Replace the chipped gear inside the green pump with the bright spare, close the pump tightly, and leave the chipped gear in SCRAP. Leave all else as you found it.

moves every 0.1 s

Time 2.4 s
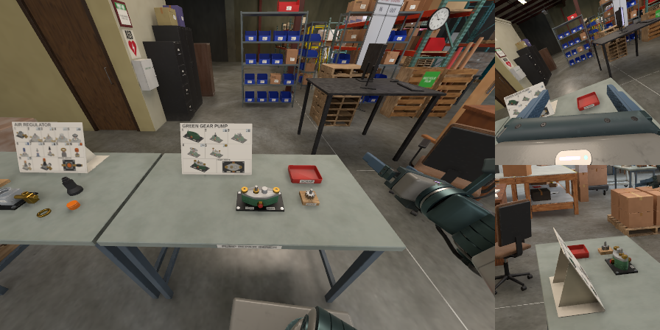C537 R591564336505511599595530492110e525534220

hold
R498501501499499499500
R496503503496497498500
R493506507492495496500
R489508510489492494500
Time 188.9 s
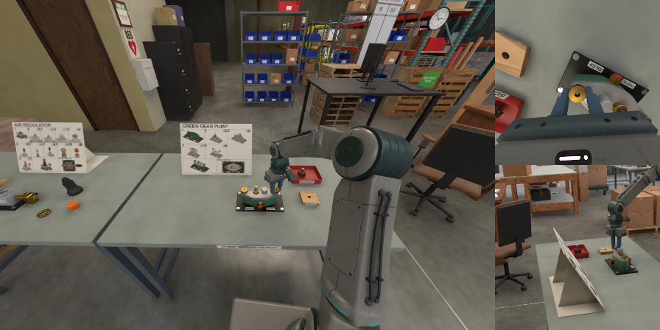C537 R532646387499600500409499458030e556544313

R499499497501555500500
R499498496501555499500
R499498496501555499500
R498498496501555500500
R498498496500555500500
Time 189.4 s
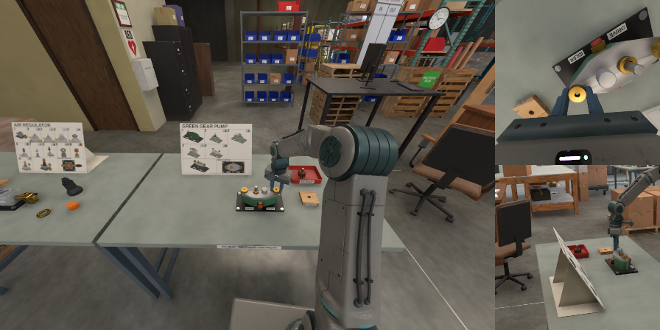C537 R533646387500600501416500554030e548542311

R497498496500555501500
R497498497501555501500
R497498497501555501500
R496498497501555501500e490498498
R496498497501551501500
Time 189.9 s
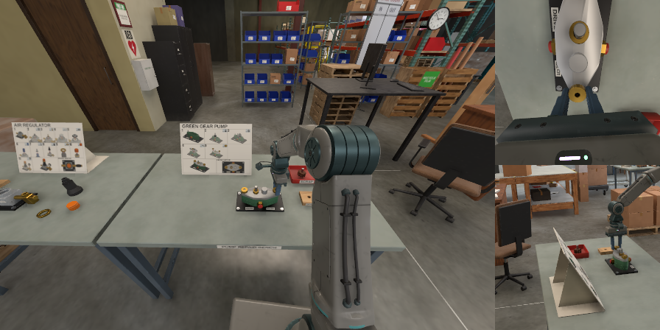C537 R533646387501600499500501600030e541542311

R496498498501532501500
R496498498501512500500
hold
hold
R499499499500500500500
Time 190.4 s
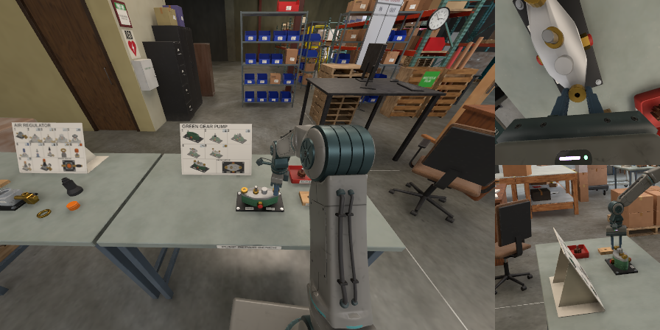C537 R533646387501600499529500596030e539542311

hold
hold
hold
R500500500500500500500
hold
hold
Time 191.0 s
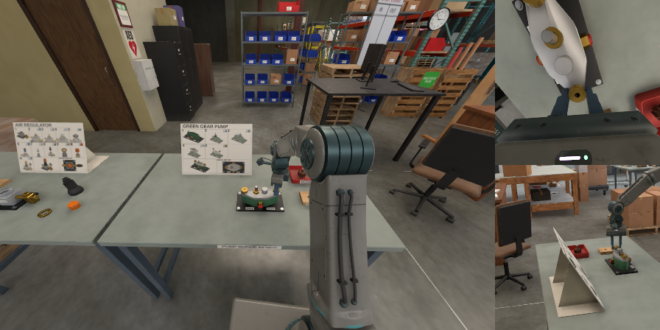C537 R533646387501600499530501596030e539542311

hold
R499500500500499500511
R498499499500498500500
R497498498500494501500
R498498498500476501500
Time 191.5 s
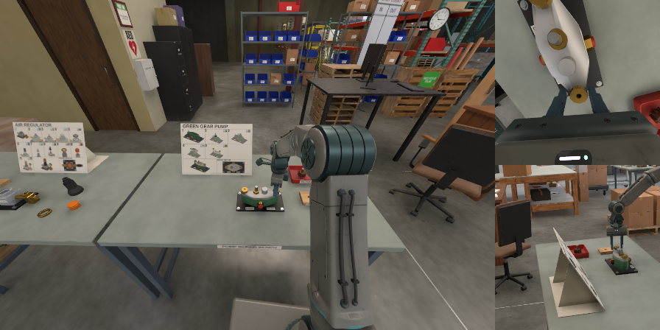C537 R532646387500600499522501597041e539542311

R500499500500457500500
R500500501499447500500
R500500500499446500500
R500500500499446500500
R500500500499445500500
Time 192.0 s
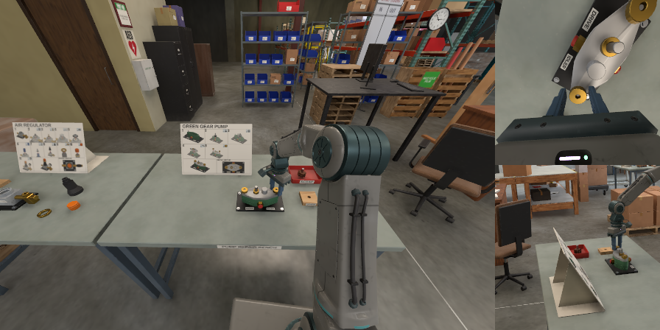C537 R532646387500600500442500581041e545542311

R500500500499445500500e516503502
R501500500499446500500
R501500500499446500500
R500501501499445499500
R500501500499445499500
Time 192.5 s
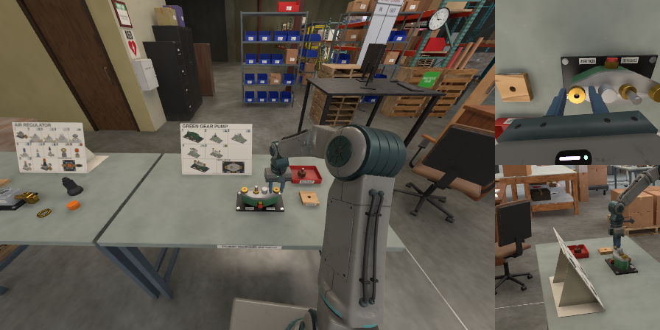C537 R532646387500600500401500485041e553543312

R500500500499446500500e517504503
R500500500498446500500
R500501500498446500500
R500500500499445500500
R500500500499445500500
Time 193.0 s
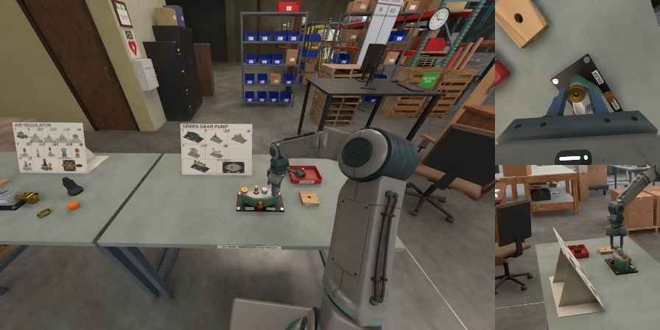C537 R532646387500600500458500409041e561546313

R500500500499446500500e519509504
R500501501499446500500
R501501500499446500500
R500500500499446500500
R499500500499446499500
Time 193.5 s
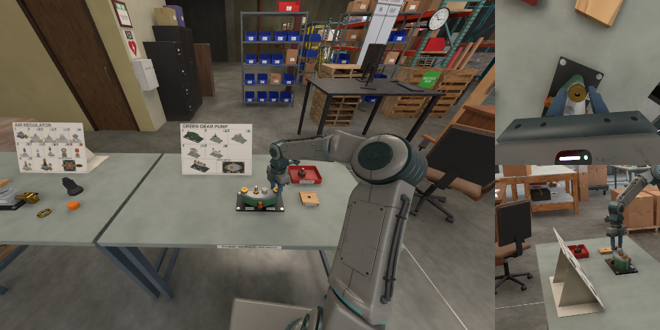C537 R532646387500600500552500415041e570550315

R500500500499449499483e518512505
R500500500499466500500
R499500501500489501500
R499501501501519500500
R499500501501542500492
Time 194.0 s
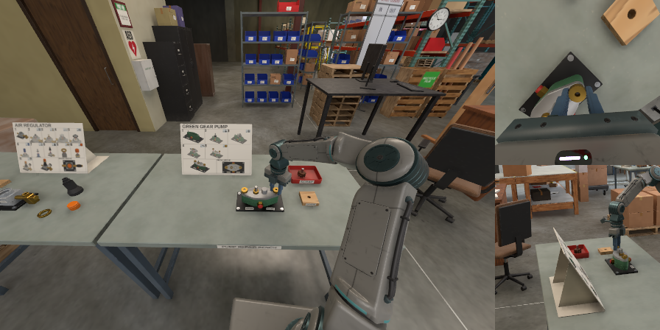C537 R532646387500600500569499427030e574553317

R500500501501554501500
R500500500502556501500
R500500500502555500500
R500500499502555500500
R501500499502555500500
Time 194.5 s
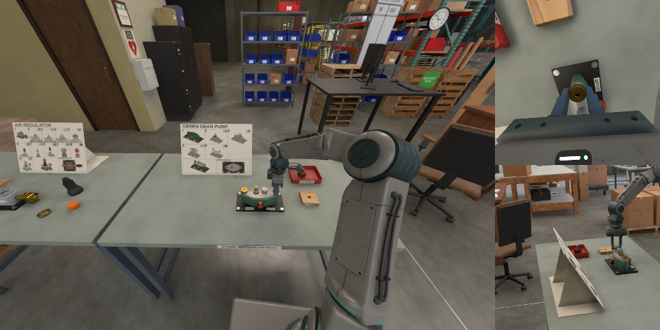C537 R532646387500600500476500403030e564548314

R501499498501555500500
R501499498501555500500
R500499497501555500500
R500499497502555499500e486494496
R500499497501555499500
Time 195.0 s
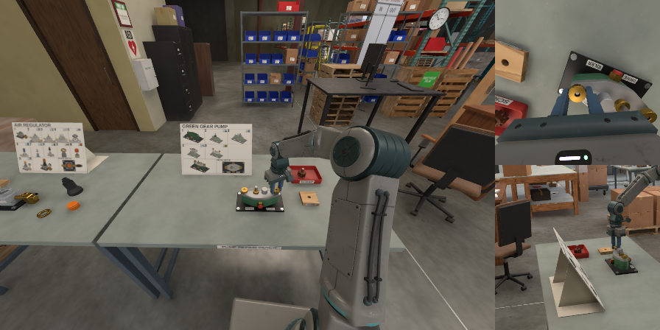C537 R532646387499600500405500467030e556544313

R500499496501555499500
R499499496501555500500
R499499496501555500500
R498498496500555500500
R497498496500555500500
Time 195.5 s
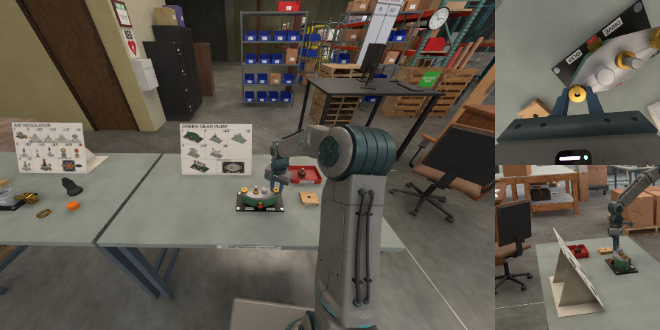C537 R533646387500600500421500562030e548542311

R497498496500555500500
R497498496501555501500
R496498497501555501500
R496498497501555501500
R496498497501551501500
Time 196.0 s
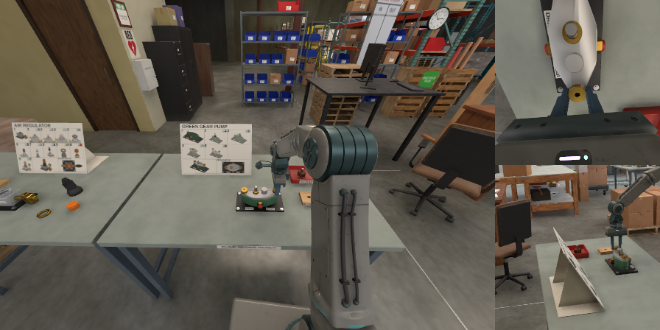C537 R533646387500600499509501600030e540542311

R496498498501532500500
R496498498501512500500
hold
hold
R499499499500500500500
hold
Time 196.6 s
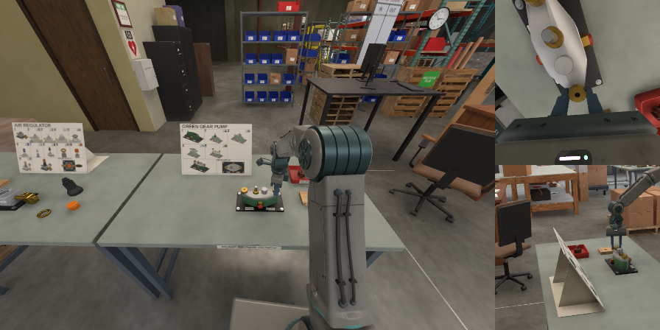C537 R533647387501600499529500596030e538542311

hold
hold
R500500500500500500500
hold
hold
hold
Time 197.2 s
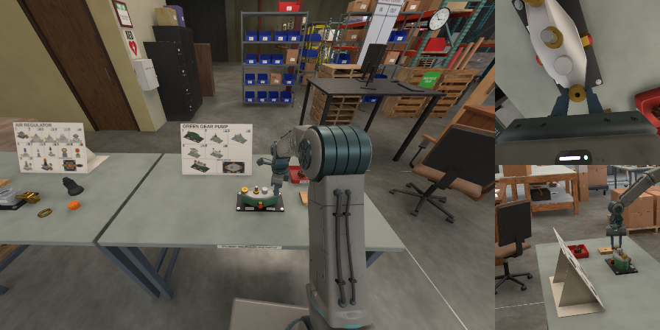C537 R533647387501600499530500596030e538542311

R499500500500499500511
R498499499500498500500
R497498498500494501500
R498498498500476501500
R499499500500457500500
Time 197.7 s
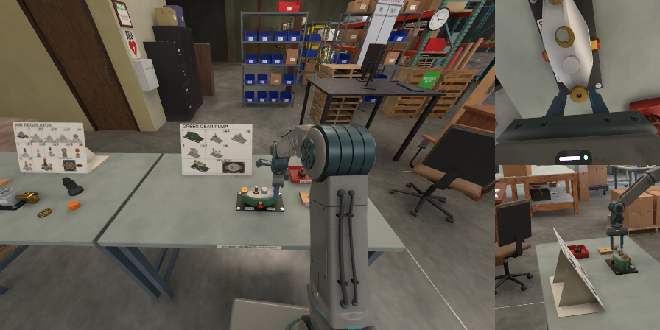C537 R532646386500600500506500600041e539541311

R500500501499447500500
R500500500499446500500
R501500500499446500500
R500500500499445500500
R500501500499445500500
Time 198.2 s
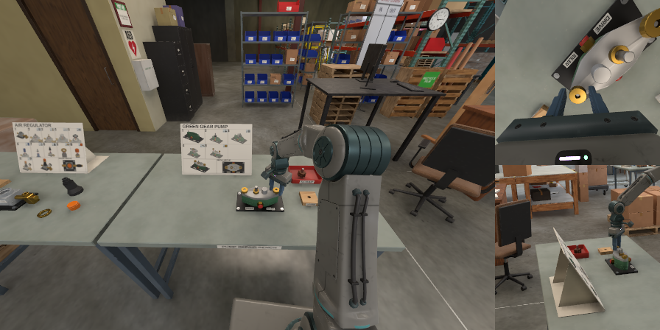C537 R532646387500600500427500568041e546542311

R500501500499446500500e517503502
R500500500499446500500
R500500500499445499500
R500500500499445499500
R500500500498446500500
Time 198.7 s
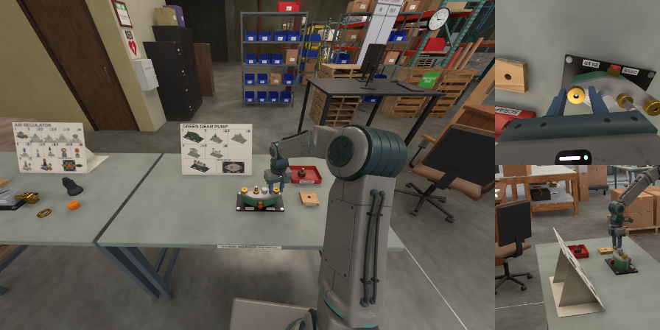C537 R532646386500600500406500466041e553543312

R501500501498446500500
R500501500499446500500e518506503
R499500500499446500500
R500500500499446500500
R500501500499445500500
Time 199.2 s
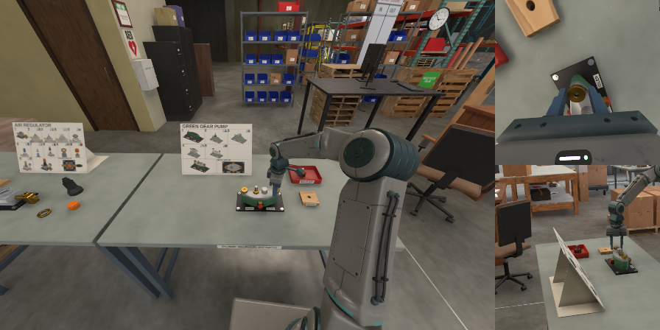C537 R532646387500600500476500403041e562546314

R500501500499445500500
R500500500499446500500
R500500501499446499500e519510505
R500500500498446499500
R500500500499449500483
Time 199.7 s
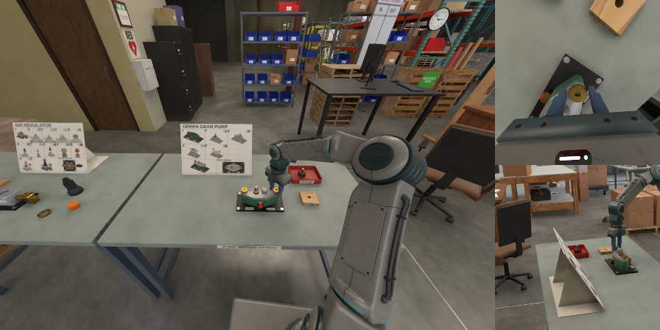C537 R532646387500600499568499426041e571551316

R500500500499466500500
R500500499500489500500
R499500500500519500500
R499500500501542500500
R499500500501553500500
